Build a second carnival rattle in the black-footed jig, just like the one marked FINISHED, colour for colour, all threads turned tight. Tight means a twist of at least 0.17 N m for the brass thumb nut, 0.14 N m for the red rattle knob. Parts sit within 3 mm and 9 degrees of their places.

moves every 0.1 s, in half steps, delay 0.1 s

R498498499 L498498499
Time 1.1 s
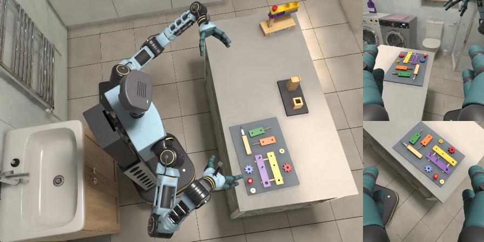C568 R520802313548573548578490438111t519434631i519566631m481566631r481434631e455824262 L517807459533507406406495467112t519566631i519434631m481434631r481566631e437840485

R498496499 L498496499
R496486499e500488500 L498486499e500488500
R496474501e500474500 L496474501e500474500
R496460501e500460500 L496460501e500460500
R498448499e502450499 L496448501e502452501
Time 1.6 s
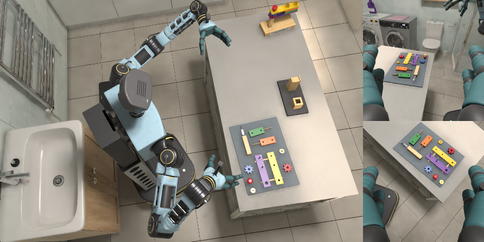C568 R520798313548573548578490438111t519434631i519566631m481566631r481434631e455820262 L517803459533507406406495467112t519566631i519434631m481434631r481566631e437836485

R498442499e507446498 L498442499e504448501
R498448499e504452499 L498448499e502452501
R498452501e502454501 L498452499e500454500
R498454501e500454500 L496454499e500454500
R496450501e500452500 L496450501e500452500
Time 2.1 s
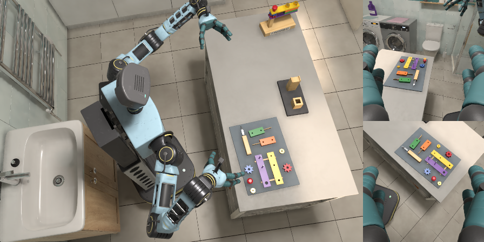C568 R520787313548573548578490438111t519434631i519566631m481566631r481434631e456808262 L517791459533507406406495467112t519566631i519434631m481434631r481566631e438825486

R496452499e500454500 L496452501e500452500
R496452499e500452500 L498452501e500452500
R498454499e500454500 L498454499e501454498
R498450501e500450500 L498450499e501452498
R498450501e500450500 L496450499e500450500
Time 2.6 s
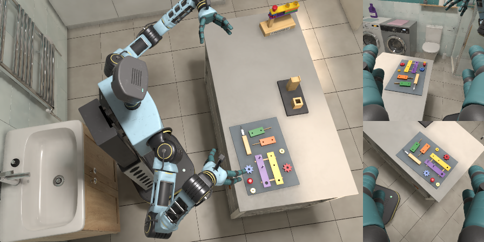C568 R520776313548573548578490438111t519434631i519566631m481566631r481434631e456797262 L517780459533507406406495467112t519566631i519434631m481434631r481566631e438814485

R496448499e500450500 L496448499e500450500
R496450499e500452500 L496450501e500450500
R496448499e500450500 L498448501e500448500
R498450501e500450500 L498450499e500450500
R498454501e498454501 L498454499e500454500
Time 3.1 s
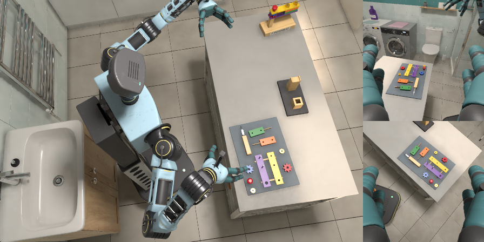C568 R520764313548573548578490438111t519434631i519566631m481566631r481434631e456786262 L517768460533507406406495467112t519566631i519434631m481434631r481566631e438803486

R498466501e493462502 L496466499e496462499
R496480499 L496480501
hold
hold
L498498499
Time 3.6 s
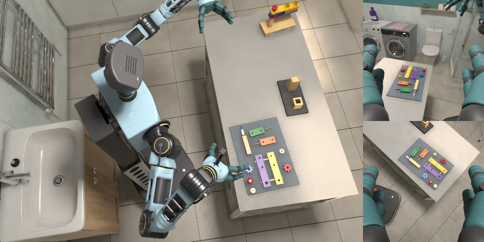C568 R519760313548573548578490438111t519434631i519566631m481566631r481434631e455781262 L517764460533507406406495467112t519566631i519434631m481434631r481566631e437798486

hold
hold
hold
B500500498
B500501493
B501503486
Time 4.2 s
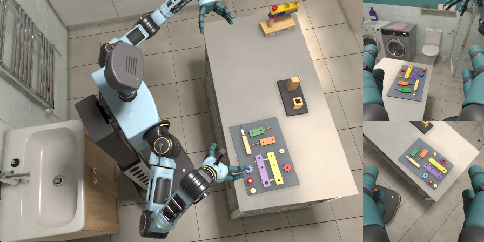C568 R519760312548573548577490437111t519434631i519566631m481566631r481434631e454781262 L517764459532507406405495468112t519566631i519434631m481434631r481566631e438798485

B501505480
B502506474
B502506468
B502508462
B503509456
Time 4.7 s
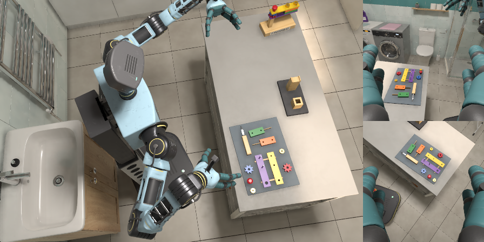C568 R511760305553573542570490429111t519434631i519566631m481566631r481434631e441781262 L526764451522507403403495478112t519566631i519434631m481434631r481566631e450798486

B504510450
B504511445
B503512441
B504513437
B505514432
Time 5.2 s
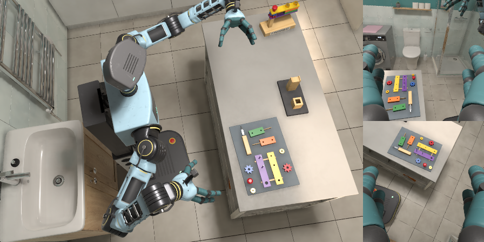C568 R494760293561573530553490416111t519434631i519566631m481566631r481434631e416781266 L539764433500507400400495500112t519566631i519434631m481434631r481566631e472798483

B505514429
B505515426
B505516423
B506516420
B506516419
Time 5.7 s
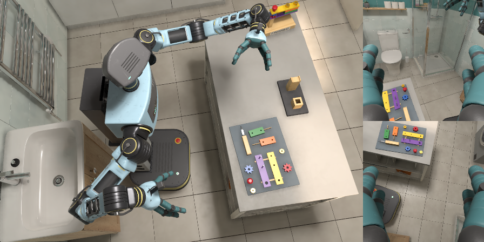C568 R467760284567573511527490404111t519434631i519566631m481566631r481434631e385781281 L551764405472507404404495528112t519566631i519434631m481434631r481566631e501798472

B506517417
B506517416
B506517416
B505517417
B505517418
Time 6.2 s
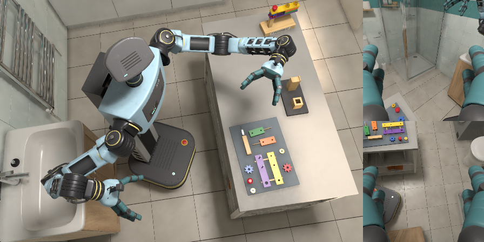C568 R436760283567573489495490401111t519434631i519566631m481566631r481434631e357781306 L553764371443507418418495557112t519566631i519434631m481434631r481566631e528798451

B506516419
B506516420
B506516422
B505515425
B505514428
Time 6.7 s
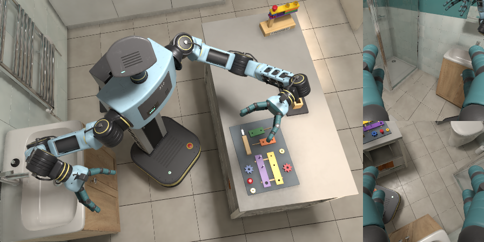C568 R408760291561573470466490407111t519434631i519566631m481566631r481434631e339781337 L546764340421507439439495579112t519566631i519434631m481434631r481566631e546798424

B505514432
B504513436
B504512440
B504511444
B503511450
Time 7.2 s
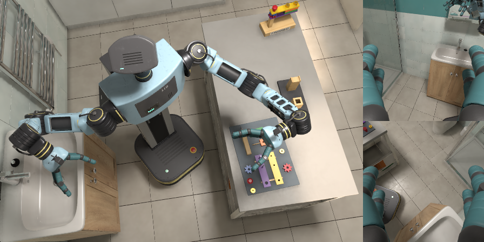C568 R387760304552573456444490418111t519434631i519566631m481566631r481434631e332781364 L534764318409507460460495591112t519566631i519434631m481434631r481566631e554798399

B502509455
B502508461
B502507467
B502506473
B502504478
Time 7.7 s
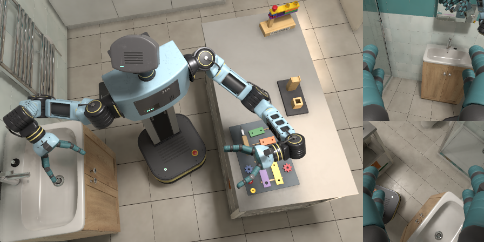C568 R377760314545573449433490426111t519434631i519566631m481566631r481434631e331781381 L524764307404507473473495596112t519566631i519434631m481434631r481566631e555798384

B501503485
B500502492
hold
hold
hold
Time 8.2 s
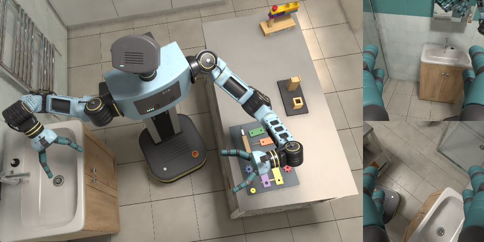C568 R375760316543573448431490429111t519434631i519566631m481566631r481434631e331781385 L522764305403507476476495597112t519566631i519434631m481434631r481566631e555798381

hold
L507516514501492496500t500497500i500504500m500504500r500496500
L513536530503484490500t500488500i500512500m500512500r500488500
L522562549507474483500t500488500i500512500m500512500r500488500
L528580565510466478500t500489500i500511500m500511500r500489500
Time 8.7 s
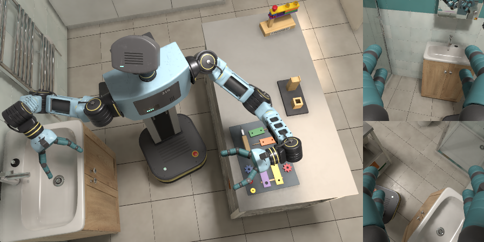C568 R375760315544573448431490428111t519434631i519566631m481566631r481434631e331781385 L524770308406513468467495594096t519556631i519443631m481443631r481557631e559802390

L531592572511462474500t500489500i500511500m500511500r500489500
L531598572511462472500t500489500i500511500m500511500r500489500
L529600570515462475500t500489500i500511500m500511500r500489500
L527600569517462475500t500489500i500511500m500511500r500489500
L527598569518462478500t500489500i500511500m500511500r500489500
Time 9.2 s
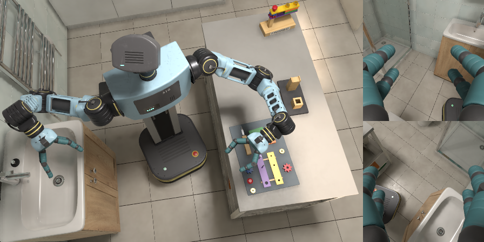C568 R376760316544573448431490428111t519434631i519566631m481566631r481434631e331781385 L532793323425534443438496578064t519539631i519459631m481459631r481541631e564807423

L528598567518464478500t500488500i500511500m500511500r500489500
L532598560520464478500t500488500i500512500m500512500r500488500e481474611
L538600553522466481500t500494500i500512500m500512500r500488500e471492587
L546602547523466483500t500494500i500506500m500506500r500494500e465508569
L550604544522466485500t500499499i500503499m500503499e464512559
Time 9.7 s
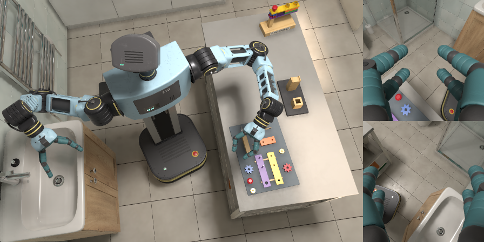C568 R375760316544573448431490428111t519434631i519566631m481566631r481434631e331781385 L540815336450553431418497557034t519525632i519475632m481475632r481525632e560803448

L551604542522464485500t500494498i500507498m500507498r500493498
L548606544522464487500t500499500i500501500m500501500r500498500
L543606549524464488500t500496500i500506499m500506499r500493499
L538608553525466490500t500501501i500500501m500500501r500500501
L533608554527466493500r500501500
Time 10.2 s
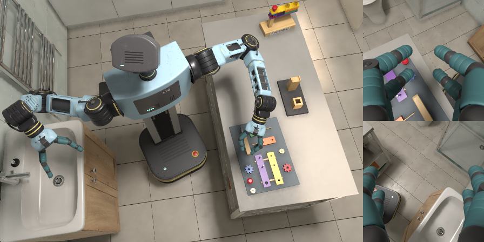C568 R376760316543573448431490428111t519434631i519566631m481566631r481434631e331781385 L551839346475568431406498533025t519520631i519479631m481479631r481520631e551806459

L529608555526464494500
L524606560526464494500i500499500m500499500
L518604565526462494500
L510600573528462497500
L500596579530460497500
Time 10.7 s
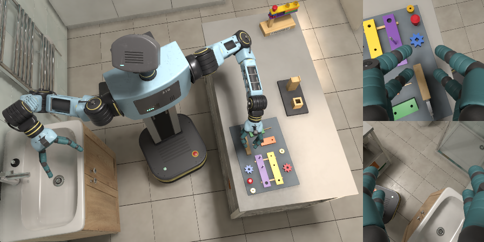C568 R376760316543573448431490428111t519434631i519566631m481566631r481434631e331781385 L557863360496581442400498505028t519522631i519478631m481478631r481522631e542808466

L495594581531458500500
L492590577529460499500
L495574552520472501500
L496554524512486501500
L498532506
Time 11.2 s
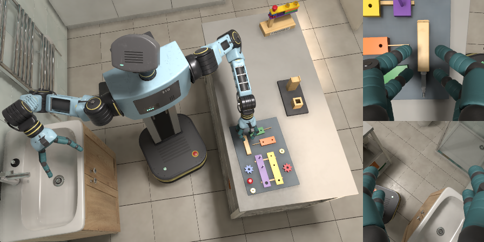C568 R375760316543573448431490428111t519434631i519566631m481566631r481434631e331781385 L556881374508590458402499480028t519522631i519478631m481478631r481522631e534812469

hold
hold
hold
hold
L501518496
L502538492
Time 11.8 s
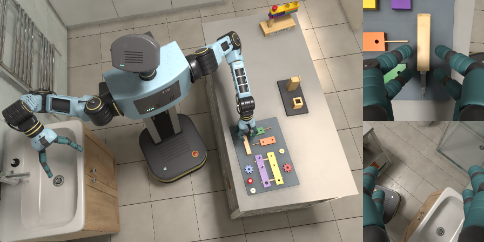C568 R375760316543573448431490428111t519434631i519566631m481566631r481434631e331781385 L556884374508591459402500480028t519522631i519478631m481478631r481522631e534813468

L503552490
L503550490
L500538492
L501524496
L501512498
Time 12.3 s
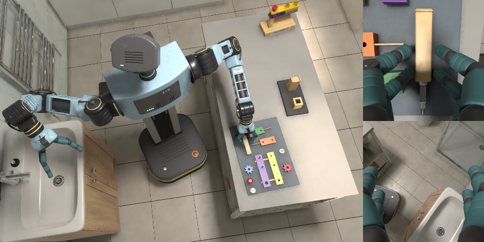C568 R375760316543573448431490428111t519434631i519566631m481566631r481434631e331781385 L556893372508591459402500480028t519522631i519478631m481478631r481522631e534818464

L500506500
hold
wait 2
Lm500508500r500492500
Lm500513496r500487496
Lm500513496r500487496
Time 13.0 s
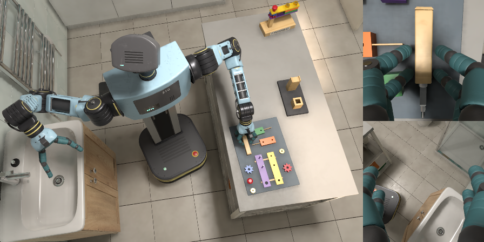C568 R375760316543573448431490428111t519434631i519566631m481566631r481434631e331781385 L556894372508591459402500480028t519522631i519478631m481481631r481519631e533818464

Lm500513496r500487496
Lm500513496r500487496
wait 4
L500480500
L498460499499500502500e501488511
L484438498496500514500e504478516
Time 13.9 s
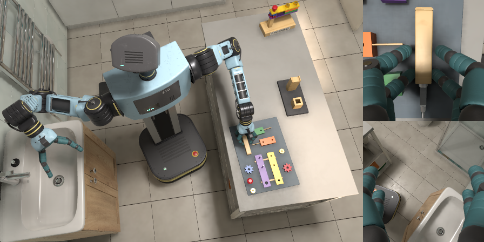C568 R375760316543573448431490428111t519434631i519566631m481566631r481434631e331781385 L556892372508591459402499480028t519522631i519478631m481482631r481518631e534817465

L466424495493498527500
L444424492490496545500
L424430488486494560500
L415434484484492570500
L418432483483490572500e481506508
